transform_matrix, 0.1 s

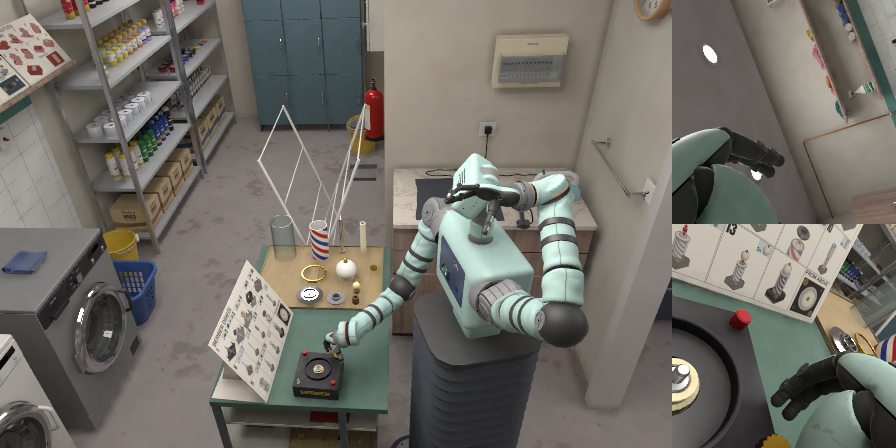R 421 -115 934, 0 0 -100, 37 -93 0, 61, tips 12 -8 102, 20 66 105, 6 66 105. L 153 261 1711, 81 54 -21, -58 69 -45, 81, tips 13 10 103, 18 -89 104, 3 -90 105. Base. Camera 546 1124 2340, -11 -81 -57, -98 17 -6
right matrix: 0.929 0.370 -0.004 0.421 0.370 -0.929 -0.001 -0.115 -0.004 -0.001 -1.000 0.934; gripper: 0.061; thumb: 0.012 -0.008 0.102; index: 0.020 0.066 0.105; middle: 0.006 0.066 0.105
left matrix: 0.098 -0.576 0.812 0.153 -0.484 0.685 0.545 0.261 -0.870 -0.446 -0.211 1.711; gripper: 0.081; thumb: 0.013 0.010 0.103; index: 0.018 -0.089 0.104; middle: 0.003 -0.090 0.105
base: 0.000 0.000 0.000

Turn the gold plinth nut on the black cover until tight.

right matrix: 0.929 0.371 -0.005 0.421 0.371 -0.929 0.002 -0.116 -0.004 -0.004 -1.000 0.934; gripper: 0.045; thumb: 0.013 0.011 0.104; index: 0.021 0.066 0.105
left matrix: 0.098 -0.576 0.812 0.153 -0.480 0.687 0.545 0.258 -0.872 -0.443 -0.210 1.711
base: 0.000 0.000 -0.001
